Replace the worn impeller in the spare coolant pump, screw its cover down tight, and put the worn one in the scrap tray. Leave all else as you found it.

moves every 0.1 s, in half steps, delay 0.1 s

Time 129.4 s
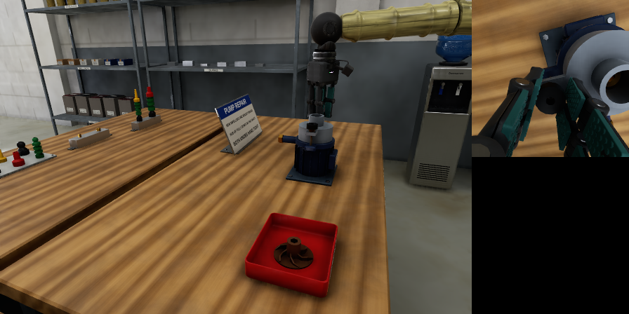C522 R560553478500600500414500450026e680493465

R503502497502606501500
R503502497502606501500e497466477
R503502499500608500500
R503502499499608502500e494460471
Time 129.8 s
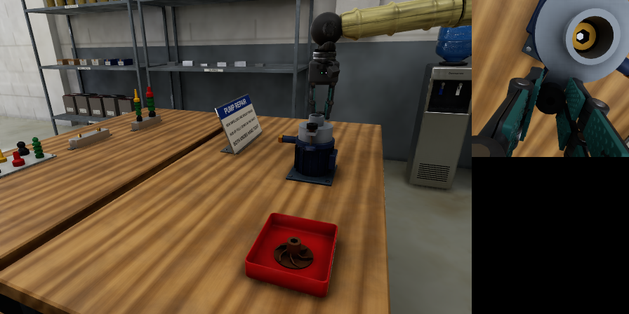C522 R560553478500600500404500528026e679485461

R503502499502604501500e494460471
R503502499502584501500
R503502499502556501510
R503500499502506501500e503500499
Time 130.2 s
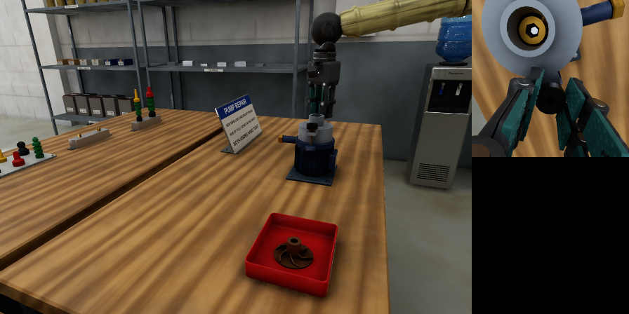C522 R560553478500600499448500586026e677477455

R503500499502458501500e508522517
R500500500501422498500
R498500499501402498500e508538530
R497498497500394500500
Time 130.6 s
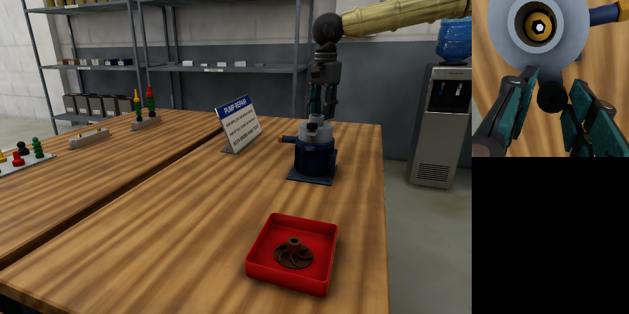C522 R561554478500600500430500572037e678480456

R501500498500394500500e509542528
R498500499501392498500
R498500499501392498500e503536523
R499498497499394497500
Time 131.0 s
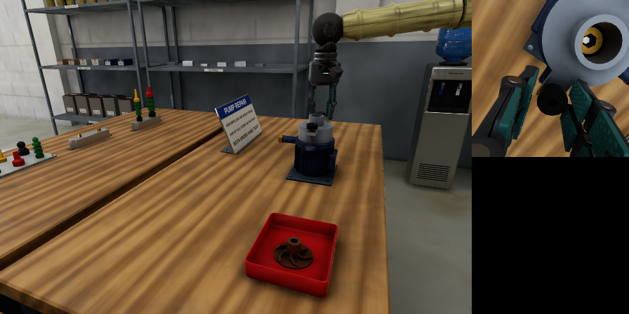C522 R560554478500600500400500498037e680488462

R501500498498396499500e503534521
R499498497500394500500
R500500500500396500500e501530516
R499498497501398498500
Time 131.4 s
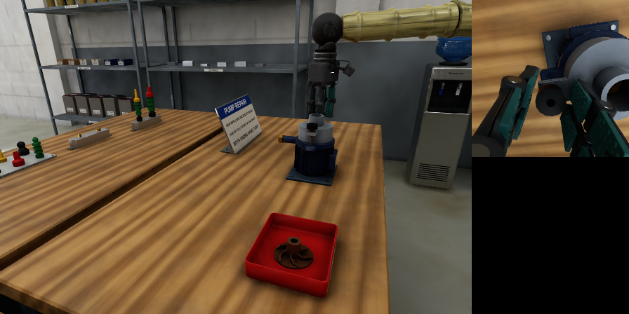C522 R560553478500600500432500427037e680495467

R499500497501400498500e498526514
R499498497501400498500
R500500500498400499500e499524513
R500500500500398500500
